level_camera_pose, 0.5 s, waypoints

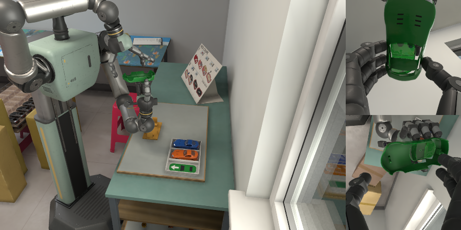R -169 489 1078, 25 96 7, 92 -26 30, 104, tips 0 -62 145, 23 60 147, 0 59 147, -23 99 132. L -112 551 1110, 0 -100 5, 27 -5 -96, 52, tips 0 37 144, 23 -32 146, 0 -33 146, -23 -32 146. Base. Camera 995, 1 55 83, 100 -2 0
R458622520525596507592474530104t500500500i500500500m500500500r500500500 L472638528500400505527495404052t500500500i500500500m500500500r500500500 B500500500

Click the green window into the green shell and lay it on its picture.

R458636520532594510590466528104r500504497 L472638528500400505527495404037t500465488i500519495m500520495r500520495
